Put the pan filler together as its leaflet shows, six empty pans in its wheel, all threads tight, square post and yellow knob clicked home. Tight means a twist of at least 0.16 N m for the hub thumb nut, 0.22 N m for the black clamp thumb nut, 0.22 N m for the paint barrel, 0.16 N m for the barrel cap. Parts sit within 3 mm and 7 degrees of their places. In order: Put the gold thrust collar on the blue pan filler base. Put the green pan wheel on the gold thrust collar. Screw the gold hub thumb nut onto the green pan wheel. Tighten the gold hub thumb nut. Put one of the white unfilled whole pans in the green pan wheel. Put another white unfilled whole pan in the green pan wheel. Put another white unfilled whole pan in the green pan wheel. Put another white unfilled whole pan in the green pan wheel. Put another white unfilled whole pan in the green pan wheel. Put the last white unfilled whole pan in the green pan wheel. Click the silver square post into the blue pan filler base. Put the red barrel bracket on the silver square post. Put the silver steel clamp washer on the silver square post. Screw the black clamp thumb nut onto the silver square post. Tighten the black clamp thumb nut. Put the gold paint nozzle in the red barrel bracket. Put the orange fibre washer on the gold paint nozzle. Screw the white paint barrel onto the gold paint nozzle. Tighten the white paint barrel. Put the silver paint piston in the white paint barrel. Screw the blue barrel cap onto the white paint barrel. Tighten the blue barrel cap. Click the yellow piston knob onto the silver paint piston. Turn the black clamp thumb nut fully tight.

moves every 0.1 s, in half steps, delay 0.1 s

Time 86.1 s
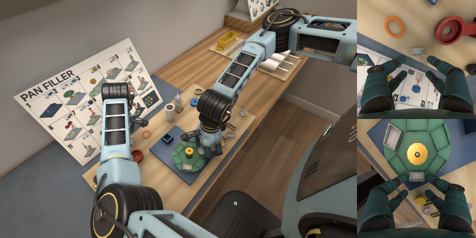C553 R520639323500600500467500594038t519473631i519527631m481527631r481473631e572565376 L445639337481598503481500402041t518528631i519472631m481472631r481528631e477584262

R521456517500504500500 L501514496505490517500
R548456545500506500500 L501524496503490517500
R575472571500508500500i500501500 L502530498
R597488592500510500500 L502526498
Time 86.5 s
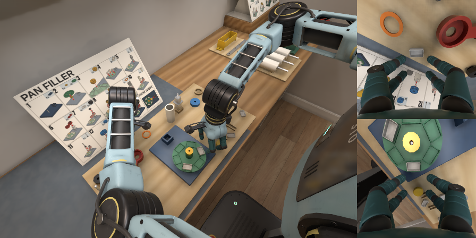C553 R525633327500600500469500595040t519472631i519528631m481528631r481472631e576562379 L444642337474596504486500401041t518528631i519472631m481472631r481528631e478585260

R606496600500510498500 L504520499t500495500i500505500m500505500r500495500
R608500600500510498500 L502510498
R608500598500510498500 Lt500495500m500505500r500495500
R608500598500510498500e657478500 Lt500495500i500504500m500505500r500495500
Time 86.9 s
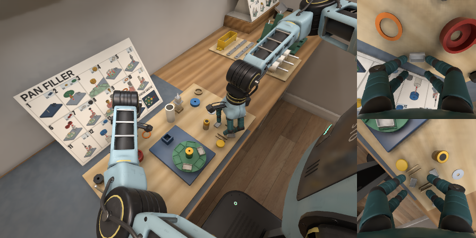C553 R543632345499600499475500597040t519472631i519528631m481528631r481472631e600559387 L445646337473596504486500401033t518524631i519475631m481476631r481524631e479587261

R608502598500510498500e655478483 Lt500496500i500504500m500505500r500495500
R604510598500510498500 Lt500495500i500504500m500505500r500495500
R598520590502510498500 Lt500501500i500499500m500505500r500495500
R575534569502510498500 Lm500505500r500495500
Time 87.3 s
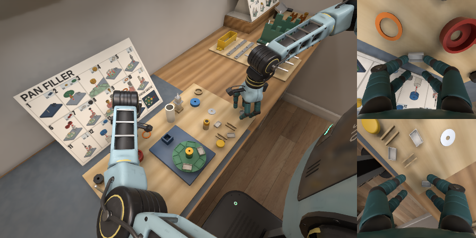C553 R561633362499600499481501598040t519472631i519528631m481528631r481472631e628556385 L445646337473596504486500401027t518520631i519477631m481481631r481519631e479586261

R550542543503510496500 Lm500505500r500495500
R524534521 Lm500505500r500495500
Lm500505500r500495500
R504504501 Lm500505500r500495500
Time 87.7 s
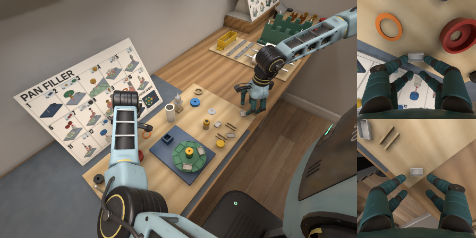C553 R569640370500600500485500599040t519472631i519528631m481528631r481472631e640556380 L445646337473596504486500401030t518522631i519476631m481487631r481513631e479586261

Lm500505500r500495500
Lm500505500r500495500
Lm500505500r500495500
Lt500499500i500502500m500502499r500499499
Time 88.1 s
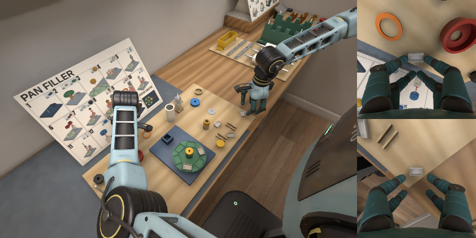C553 R570640370500600500486500599040t519472631i519528631m481528631r481472631e640556380 L445646337473596504486500401030t518522631i519476631m481492631r481508631e479586261

Lt500495499i500508498m500507497r500494497
Lt500494499
R498498498 Lt500496499i500506499m500505498r500495498
R497498495
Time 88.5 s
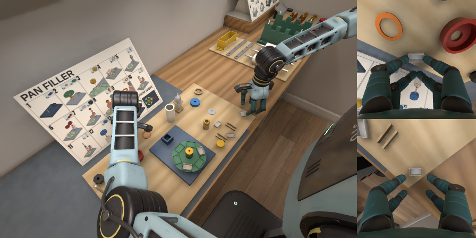C553 R570640370500600500486500599040t519472631i519528631m481528631r481472631e640556380 L445646337473596504486500401026t518520631i519478631m481494631r481507630e479586261

Lm500505498r500495498
hold
Lt500496499
Li500506498m500506497r500494498
hold
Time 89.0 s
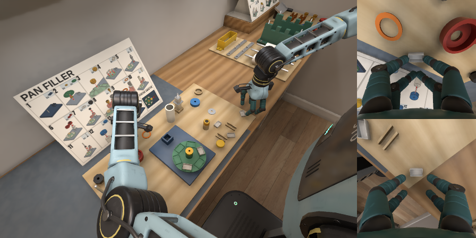C553 R569640370500600500486500599040t519472631i519528631m481528631r481472631e639556381 L445646337473596504486500401026t518520631i519478631m481494631r481507631e479586261

L501496496i500507498
L501490496r500494497
L505474497500506500500
L509454496500512500500
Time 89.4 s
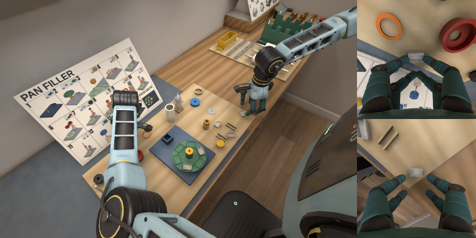C553 R569640370500600500486500599040t519472631i519528631m481528631r481472631e639556381 L445645337473596504486500401026t518520631i519478631m481494631r481506631e479586261

L532440492500522498500
L564436485500528498500t500495499i500508498m500507497r500493497
L598446480500532498500
L620464474498534498500
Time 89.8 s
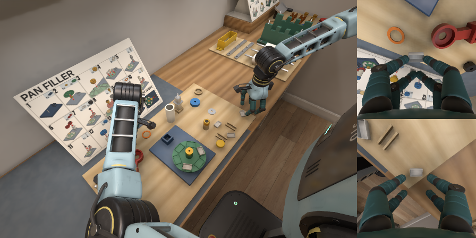C553 R569640370500600500486500599040t519472631i519528631m481528631r481472631e639556381 L452635336474596508473500404026t518520631i519478631m481494631r481506630e476585256

L628482474498534500500
L632494473498534500500
L632500475498534498500
L630504474500534498500
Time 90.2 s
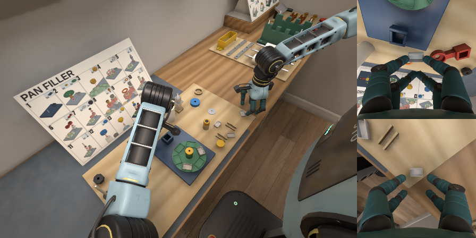C553 R569640369500600500486500599040t519472631i519528631m481528631r481472631e639556381 L474631331475596513454500411026t518520631i519478631m481494631r481506630e475589250

L613512477500532498500
L583526483500528500500
L552530488500522500500
L524522495
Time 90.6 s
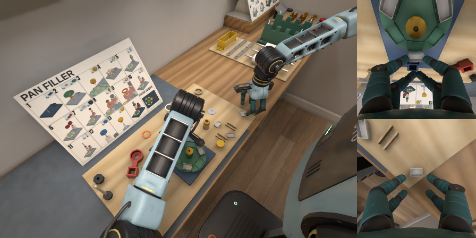C553 R569640369500600500486500599040t519472631i519528631m481528631r481472631e639556381 L492634328478596517438500421026t518520631i519478631m481494631r481506630e478593248

hold
hold
hold
hold
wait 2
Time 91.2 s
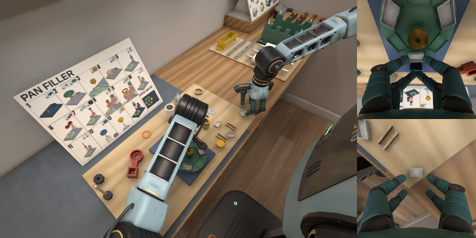C553 R569640370500600500486500599040t519472631i519528631m481528631r481472631e639556381 L494636328479596518435500424026t518520631i519478631m481494631r481506630e478594247

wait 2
L501498496498502510500
L501500494498502520500
L503500495501500527500
L505500495502500527500
L505502497502500519500
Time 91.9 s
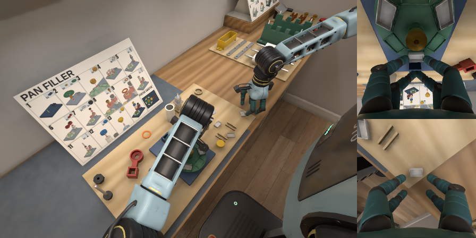C553 R569640370500600500486500599040t519472631i519528631m481528631r481472631e639556381 L494637327470594518435494424026t518520631i519478631m481494631r481506630e479594249

L505504497502500511500
L502504498
L503504496500500500500
L500504498498500489500
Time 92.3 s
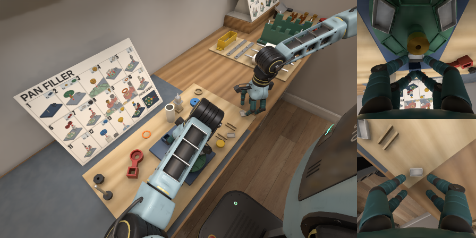C553 R569640370500600500486500599040t519472631i519528631m481528631r481472631e639556381 L494637327462591519436489424026t518520631i519478631m481494631r481506630e479594250

L496506499496500479500
L494508499496500471500
L492508498496500471500t500496499i500506499m500506498r500495498e490494490
L494506499496500479500t500499499i500502499m500502499r500498499
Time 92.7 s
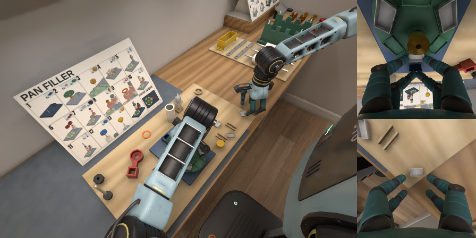C553 R569640370500600500486500599040t519472631i519528631m481528631r481472631e639556381 L494638328471594517435494424026t518520631i519478631m481494631r481506630e479594249

Lt500501500i500499500m500499500r500501500
Lt500503500i500497500m500497500r500503500
L500498498t500505500i500495500m500495500r500505500
L501494496t500510500i500489500m500482500r500518500
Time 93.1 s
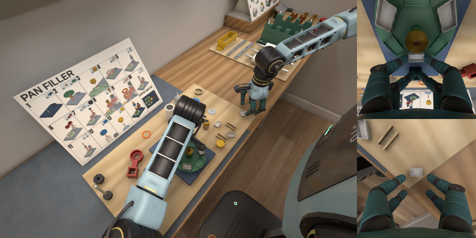C553 R569640370500600500486500599040t519472631i519528631m481528631r481472631e639557381 L494639328480597515435499424029t518522631i519477631m481493631r481508631e478593248

L501492496t500505500i500488500m500483500
Lt500501500i500493500m500487500r500513500
Lt500498500i500502500
L500498498t500498500i500507500m500497500
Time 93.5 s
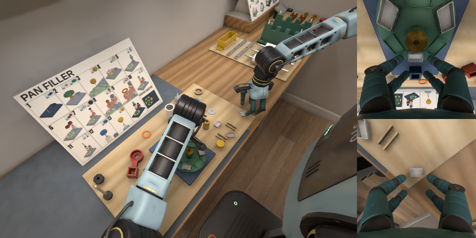C553 R569640370500600500486500599040t519472631i519528631m481528631r481472631e639557381 L494638327480597515435499424046t518529631i519466631m481476631r481524631e478593248

hold
hold
hold
R502508498 L498474498498506500500t500503500i500498500m500497500r500503500
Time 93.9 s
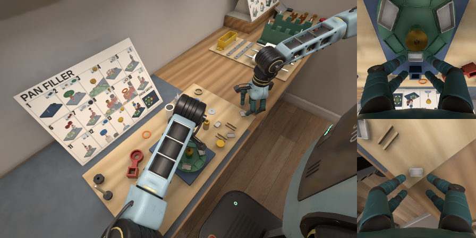C553 R569640370500600500486500599040t519472631i519528631m481528631r481472631e639557381 L494638328480597515435499424038t518527631i519472631m481474631r481526631e478593248

R502516498500502500500 L495448493496516499500
R502526498 L480420479490528498500
R503532496 L461408461486536497500
R501528496 L437414442485542495500m500499500
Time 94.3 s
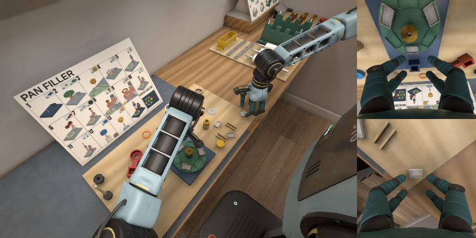C553 R570643370500600500487500599040t519472631i519528631m481528631r481472631e639557381 L492629326482597514427497432043t518529631i519471631m481471631r481529631e476590248

R501520496t500505500i500495500m500495500r500505500 L418430423485546495500
R500510498 L406450413485546493500
Rt500505500i500495500m500495500r500505500 L401466406485546493500
Rt500505500i500495500m500495500r500505500 L399480405487546493500
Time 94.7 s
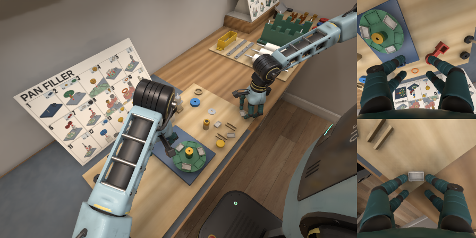C553 R570647370500600500486500599032t519476631i519524631m481524631r481476631e637558381 L478617313489599510411494454043t518530631i519471631m481471631r481529631e469582238

Rt500505500i500495500m500495500r500505500 L398488403487546493500
Rt500505500i500495500m500495500r500505500 L401496406487546493500
Rt500500499i500500499m500495500r500505500 L406502411488546491500
Rt500499499i500500499m500495500r500505500 L427514431489546492500
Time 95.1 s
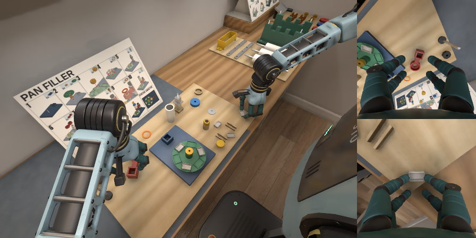C553 R570647369500600500486500599027t519479632i519522632m481519631r481481631e638558381 L460616297495600505402496481043t518530631i519471631m481471631r481529631e466575221

Rm500495500r500505500 L449522450491544492500
Rm500495500r500505500 L473520474495530495500
Rm500495500r500505500 L490510488496516497500
Rt500499500m500495500r500505500
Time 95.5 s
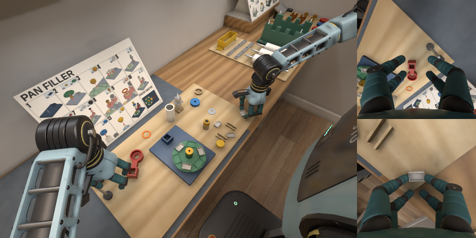C553 R570647369500600500486500599029t519478631i519523631m481513631r481487631e638558381 L451619289500600501400500504043t518530631i519471631m481471631r481529631e467572214

Rm500495500r500505500 L502500498
Rm500495500r500505500
Rm500495500r500505500
Rt500501500i500498500m500499499r500501499
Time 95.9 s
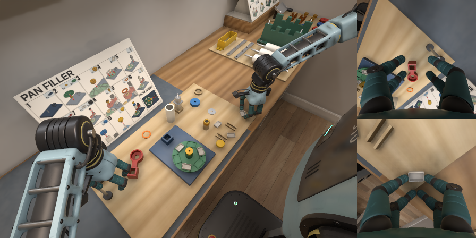C553 R570647369500600500486500599030t519477631i519523631m481507631r481493631e637558381 L451619289500600500400500506043t518530631i519471631m481471631r481529631e467572214

Rt500505499i500493498m500494497r500506497
Rt500504500i500495500m500497500r500503500
Rt500501500i500498500m500498500r500502500
Rt500503499i500493498m500493497r500507497
Rt500504498i500492497m500492496r500508496
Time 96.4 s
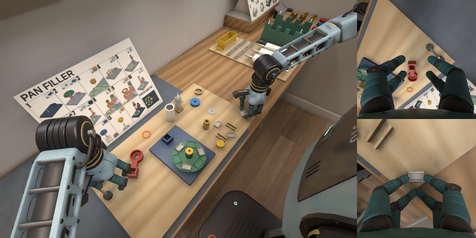C553 R570647369500600500486500599027t519478631i519521631m481507631r481493631e637558381 L451619289500600500400500506043t518530631i519471631m481471631r481529631e467572215

Rt500506498i500491497m500491496r500509496
Ri500492498
hold
Rt500505499
R502496500
